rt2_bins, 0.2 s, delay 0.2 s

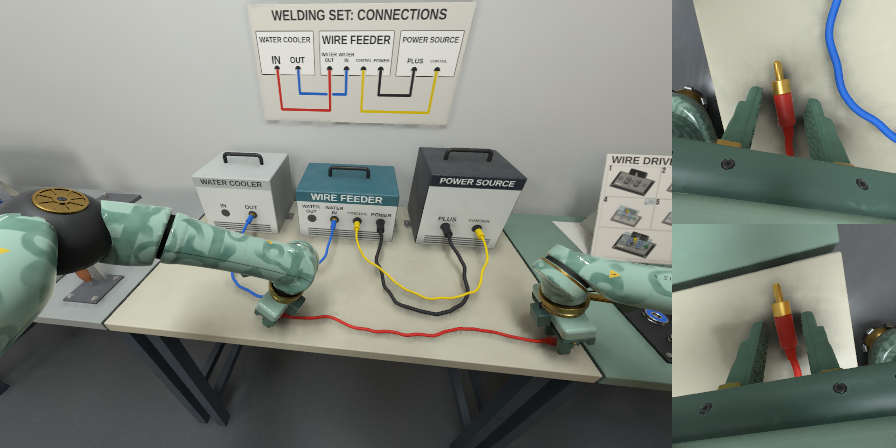R 460 -465 15, -5 -37 -93, -99 11 1, 32. L 522 142 15, 18 34 -92, 89 -46 0, 40. Base. Camera 170 0 526, 81 0 -59, 0 -100 0

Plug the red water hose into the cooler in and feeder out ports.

0 128 128 128 128 128 128 254 128 128 128 128 128 128 255 128 128 128
